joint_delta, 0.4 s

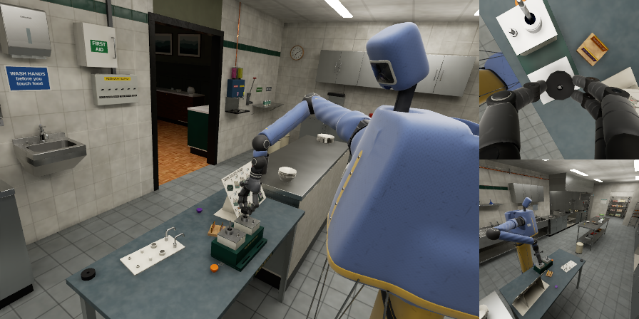R joints 108 64 -133 129 -54 -12 -171, 559 -357 207, 11 13 -99, 74 -67 0, 44, tips 0 -33 176, 15 33 178, -15 33 178. Torso joints 911. Base. Camera 251 842 921, 28 -90 -34, -94 -32 8

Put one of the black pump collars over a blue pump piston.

R585480369509602495489485t500524492i500481495m500481495 T501 B500500499
